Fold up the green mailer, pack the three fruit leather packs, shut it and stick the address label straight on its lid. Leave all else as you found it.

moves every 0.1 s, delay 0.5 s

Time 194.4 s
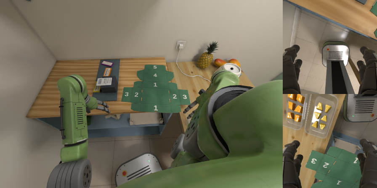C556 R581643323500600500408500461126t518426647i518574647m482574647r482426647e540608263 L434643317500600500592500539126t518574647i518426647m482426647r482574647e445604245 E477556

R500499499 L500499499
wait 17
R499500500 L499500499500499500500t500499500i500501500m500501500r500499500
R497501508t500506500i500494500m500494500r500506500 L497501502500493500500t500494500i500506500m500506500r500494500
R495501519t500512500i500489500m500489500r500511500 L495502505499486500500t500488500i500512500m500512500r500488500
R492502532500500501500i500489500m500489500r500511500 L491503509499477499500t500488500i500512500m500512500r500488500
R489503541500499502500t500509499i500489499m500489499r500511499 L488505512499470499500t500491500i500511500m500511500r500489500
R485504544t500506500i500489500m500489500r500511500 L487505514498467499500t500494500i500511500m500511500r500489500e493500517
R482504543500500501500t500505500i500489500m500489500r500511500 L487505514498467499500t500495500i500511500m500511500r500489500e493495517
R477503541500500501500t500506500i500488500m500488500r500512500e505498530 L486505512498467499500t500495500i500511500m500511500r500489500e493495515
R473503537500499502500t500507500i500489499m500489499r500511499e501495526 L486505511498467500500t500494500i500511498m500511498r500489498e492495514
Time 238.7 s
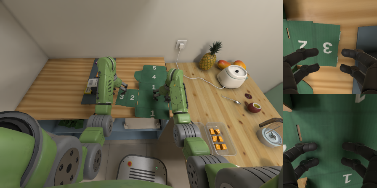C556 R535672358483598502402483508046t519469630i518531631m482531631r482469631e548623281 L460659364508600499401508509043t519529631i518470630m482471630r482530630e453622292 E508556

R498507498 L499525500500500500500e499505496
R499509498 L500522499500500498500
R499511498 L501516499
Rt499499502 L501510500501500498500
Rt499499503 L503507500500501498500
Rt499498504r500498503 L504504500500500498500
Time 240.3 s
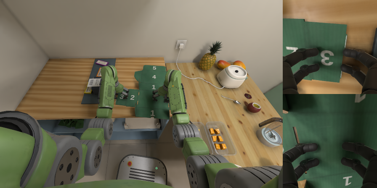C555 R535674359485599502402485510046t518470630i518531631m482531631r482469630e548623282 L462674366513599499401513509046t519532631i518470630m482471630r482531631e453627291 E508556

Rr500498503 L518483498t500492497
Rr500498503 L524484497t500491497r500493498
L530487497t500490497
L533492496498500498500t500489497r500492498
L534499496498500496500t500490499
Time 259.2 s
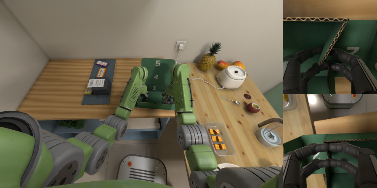C555 R548659346499599490401501511003t518489628i518508627m482509628r482492627e549613278 L498672363501600503401501510000t518494636i518479640m482493636r482507636e469626292 E508556

R548506506503500499500r500501500
R544507502i500499500r500501500
R534507500t500501500m500499500r500501500
R521504500500500500500t500501500i500499500m500499500r500501500
R509503501
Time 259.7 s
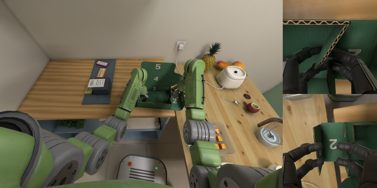C555 R567654354499600498400499510026t518479630i518521630m482521631r482479630e555610282 L498674364503600504401502511000t518491633i518476640m482492636r482507636e468627292 E508556

Rt500501500i500498500m500499500r500501500
R500501503t500501500
hold
R500501502
R500506504500500498500t500494500i500506500m500506500r500495500
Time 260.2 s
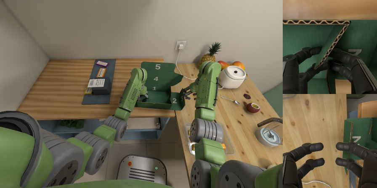C555 R585657353499600500401499510023t518481631i518519630m482519630r482481630e563610282 L498674364503600504401502511000t518491633i518476640m482492636r482507636e468627292 E508556

R501515509500499495500t500490500i500510500m500510500r500491500
R499523511499499495500m500509500r500491500
R494525508
R487526504500500503500
R481524504501500508500m500502500
R478521504501500510500
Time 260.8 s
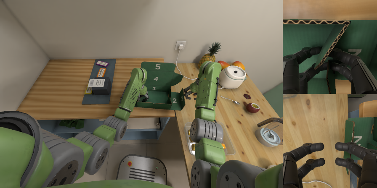C555 R585658354501600500401501510022t518481631i518518630m482519630r482481630e563611283 L498674364503600504401502511000t518491633i518476640m482492636r482507636e468627292 E508556

R475518504501500510500
R475515504501500509500
R479512503501500506500
R484509503i500501501
R489507503m500502501
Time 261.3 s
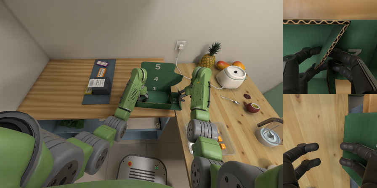C555 R580670357499600499400499509040t518472631i518527630m482528630r482472630e562615284 L498674364503600504401502511000t518491633i518476640m482492636r482507636e468627292 E508556

R493505502m500502502
R493503502i500502502
R494502502499500501500m500502502
R495501502i500502502r500501500
R497498502500500504500t500503500i500502501
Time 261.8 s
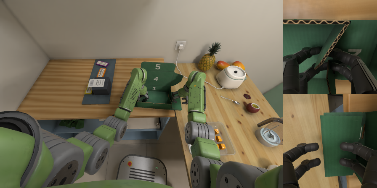C555 R568676358487599501401487509039t518472631i518527630m482527630r482472630e560619283 L498674364503600504401502511000t518491633i518476640m482492636r482507636e468627292 E508556

R498494502500499508500t500501500i500496499m500496499r500505499
R498490502500499512500t500503499i500493497m500493497r500507497
R498486502501500516500
R496482502501500518500m500497499r500508497
R492480502501500519500t500504499r500509498
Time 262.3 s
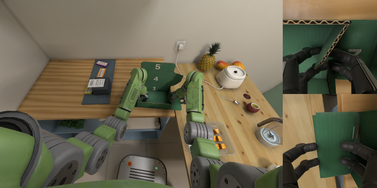C555 R565676358486599501401486509042t518469631i518528631m482528631r482470631e559619283 L498674364503600504401502511000t518492633i518476640m482492636r482507636e468627292 E508556

R488480503501500517500t500505499i500498500m500500501r500510498
R482481503501500511500i500497499m500499500r500510497
R477485503500500506500i500497499m500498500
R473490503t500499501i500501501m500499500r500502501
R473493504499499500500t500499501i500508503m500505502r500496504
